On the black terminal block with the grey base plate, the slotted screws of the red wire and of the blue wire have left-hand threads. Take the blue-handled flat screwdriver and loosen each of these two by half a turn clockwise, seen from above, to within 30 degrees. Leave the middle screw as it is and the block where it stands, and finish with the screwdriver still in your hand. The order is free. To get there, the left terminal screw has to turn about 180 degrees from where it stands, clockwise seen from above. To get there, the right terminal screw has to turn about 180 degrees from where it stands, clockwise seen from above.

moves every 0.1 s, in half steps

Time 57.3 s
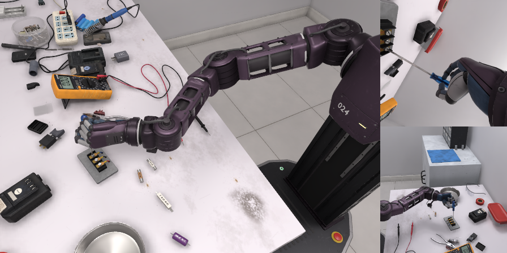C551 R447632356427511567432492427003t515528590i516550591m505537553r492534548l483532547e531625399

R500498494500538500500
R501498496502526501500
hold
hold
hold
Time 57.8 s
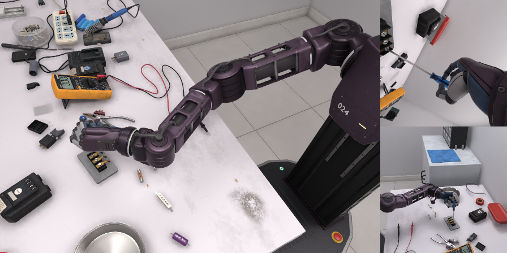C551 R447632355440510579420492440003t515528590i516550591m505537553r492534548l483532547e533623388

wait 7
R502500499
hold
R502502499
R502498499
hold
hold
hold
hold
R502498501
Rt500504498i500496498l500499501
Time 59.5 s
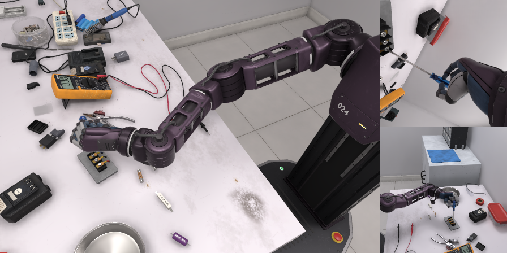C551 R447632355440510579420492440003t515528590i516550591m505537553r492534548l483532547e533623388

Rt500501500i500499500l500500501
Rt500498500i500502500l500501500
Rt500497500i500503500l500501499
hold
hold
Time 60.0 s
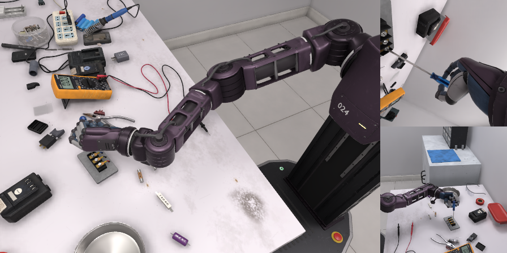C551 R447632355440510579420492440007t515525590i516553591m505537553r492534548l482532547e533623388

Ri499501500m500499504r500500503l500500501
Ri499501500m500499506
Rm500499506
Rm500500505r500500502l501500501
Rl501500501
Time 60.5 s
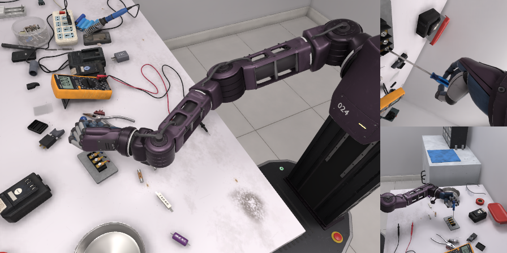C551 R447632355440510579420492440008t515525590i515554591m505536561r492534552l482532548e533623388

Rr500500502
R504498499500496500500i499501500m500500501l500500501
R504498501500482500500r500500502
R505500504501468498500
R507500506502460499500r500500502l500501501
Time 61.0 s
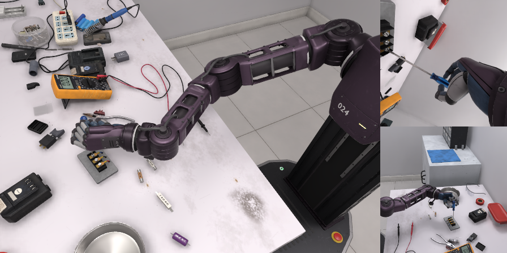C551 R447632355432510572427493432008t515525590i515555591m505536562r492534554l482532549e532625395

R509498506502456499500
R507498504502456499500
R507498506502458499500
R505498505502458501500
R505500505500458500500
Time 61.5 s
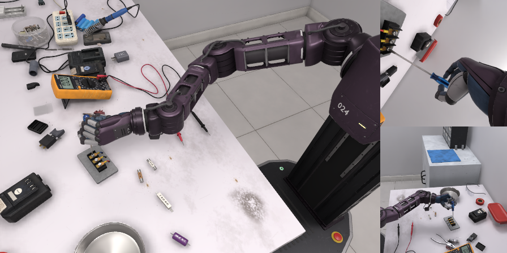C551 R448632356411510545455495411008t515525590i515555591m505536562r492534555l482533550e531625414

R505498505500458500500
R505498505500456500500
R504498507500456500500
R502498507500456500500
R502498507500458500500
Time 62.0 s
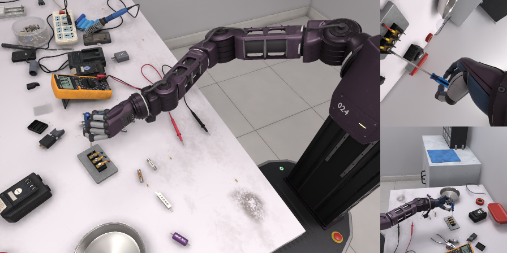C551 R448632356401510508492495400008t515525590i515555591m505536562r492534555l482533550e533623428

R503498505500458500500
R502498507500456500500
R503498505500460500500
R501498504500476500500
R502498499
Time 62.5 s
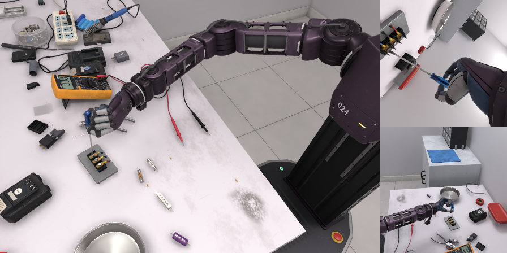C551 R448632357403510480520495402008t515525590i515555591m505536562r492534555l482533550e534620433

hold
hold
hold
Rt500504500i501495500
hold
Ri501495500
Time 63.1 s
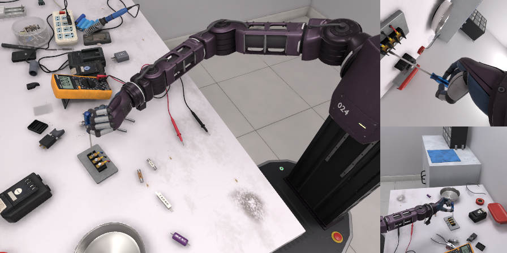C551 R448632356403510480520495402004t515527590i515551592m505536562r492534555l482533550e534620433

Rt500499500i500499500
Rt500502499i500496498m500500499r500500499l500500499
Rt500506497i501493496m500500497r500500497l500500498
Rt501509496i502492496l501500498
Rt501509496i502492496m500500497l501500498
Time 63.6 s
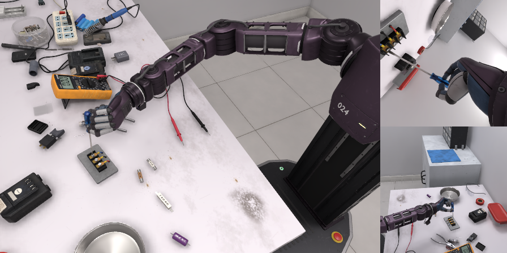C551 R448632356403510480520495402002t515528590i516550591m505536559r492534553l482533548e534620433

Rt501509496m500500497r500500498l501501498
Rr500500498
Rm500500497r500500498l500500498
Rr500500498l500500498
R502500499
Rm500501498r500500498l500500498
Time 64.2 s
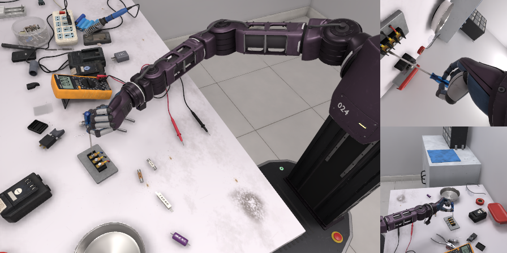C551 R448632356403510480520495402002t515528590i516550591m505536555r492534550l482533545e534620433

hold
Rr499501498l501499502
hold
hold
Rl501499502
hold
hold
Rl501499501
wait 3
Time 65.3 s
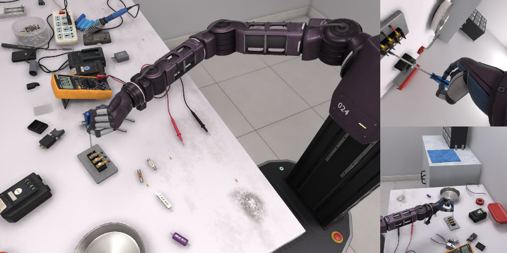C551 R448632356403510480520495402003t515528590i516550591m505537553r491535548l483531548e534620433

R501498496500514500500
R502496494500530500500
R503496490500542500500
R504498493499544502500e494508476
R504498493499544502500e492508467
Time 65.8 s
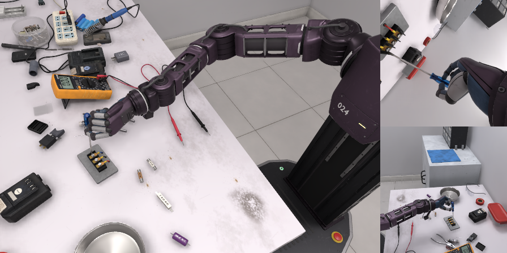C551 R448632356401510506493495400003t515528590i516550591m505537553r491535548l483531548e533622430

R502496492500542500500e491510458
R500496492502542501500e491512450
R500498492502542501500e492510446
R502498494500544500500
R500498494500544500500
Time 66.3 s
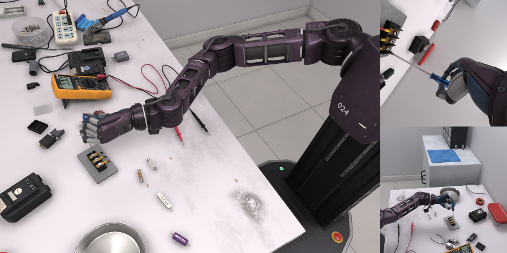C551 R447632356409510540460495409003t515528590i516550591m505537553r491535548l483531548e531624418

R500498494500544500500
R498498493500544500500
R500498494500542500500
R500498494500542500500
R498498493502542501500
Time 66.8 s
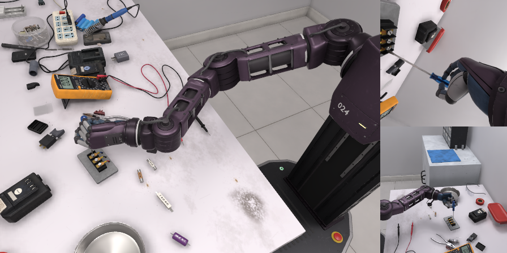C551 R447632355428511569431495428003t515528590i516550591m505537553r491535548l483531548e531625400

R498498493500540500500
R499498496500526500500
R502498499500512500500
hold
hold
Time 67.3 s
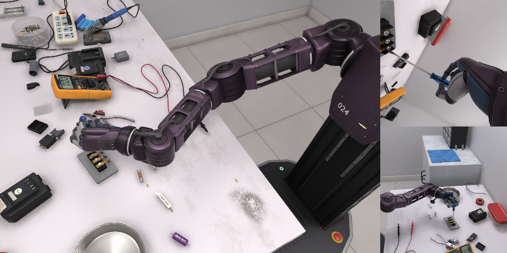C551 R447632355440511579420495440003t515528590i516550591m505537553r491535548l483531548e533623388

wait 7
R502500499
hold
hold
R502498501
hold
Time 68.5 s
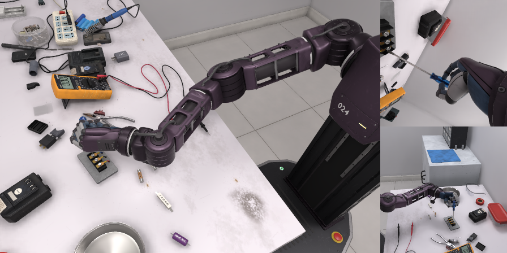C551 R447632355440510579420495440003t515528590i516550591m505537553r491535548l483531548e533623387

hold
R502498499
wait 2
Rt500504498i500496498
Rt499500500i500499500
Rt500498500i500502500
Rt500497500i500503500
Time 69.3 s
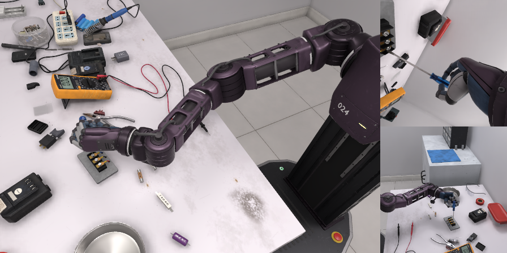C551 R447632355440511579420495440005t515526590i516551592m505537553r491535548l483531548e533623387

hold
hold
Ri499501500m500499504r500498502l500501501
Ri499501500m500499506r500499505
Ri499501500m500499506
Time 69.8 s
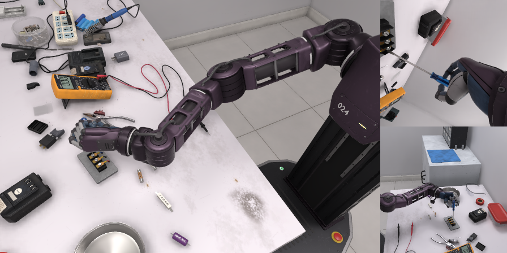C551 R447632355440511579420496440007t515525590i515554591m505536558r491534551l483531549e533623387

Rm500500505r500500503l500501501
Rr500500502
Rr500500502
R502498499499494502500l500501501
R504498501499478502500m500500501r500500502
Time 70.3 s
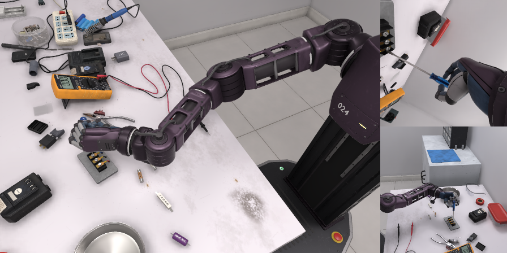C551 R447632355439510578421495439008t515525590i515554591m505536562r491534554l482532550e533623388

R507500504500464500500
R508500508500458500500
R509498506500458500500
R507498504501456502500
R507498504500456500500
